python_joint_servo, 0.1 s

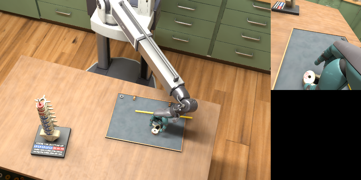R joints -46 85 305 -36 -109 156, 645 435 57, 38 -11 -92, -28 -96 0, 27, tips 15 15 122, 15 79 123, 7 36 87, -9 32 78, -18 32 70. Torso joints 630. Base. Camera 1570 564 1615, -58 -15 -80, -29 96 3
arm.servo_j([-0.811, 1.476, 0.305, -0.627, -1.899, 2.731])
arm.gripper.move(0.027)
arm.move_thumb(0.015, 0.015, 0.122)
arm.move_index(0.015, 0.079, 0.123)
arm.move_middle(0.007, 0.036, 0.087)
arm.move_ring(-0.009, 0.032, 0.078)
arm.move_little(-0.018, 0.032, 0.070)
torso.move(0.630)
base.move(0.000, 0.000, 0.000)

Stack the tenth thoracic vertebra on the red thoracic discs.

arm.servo_j([-0.809, 1.457, 0.308, -0.623, -1.882, 2.740])
arm.gripper.move(0.023)
arm.move_thumb(0.015, 0.021, 0.121)
arm.move_index(0.015, 0.075, 0.123)
arm.move_middle(0.007, 0.036, 0.084)
arm.move_ring(-0.009, 0.031, 0.075)
arm.move_little(-0.017, 0.032, 0.069)
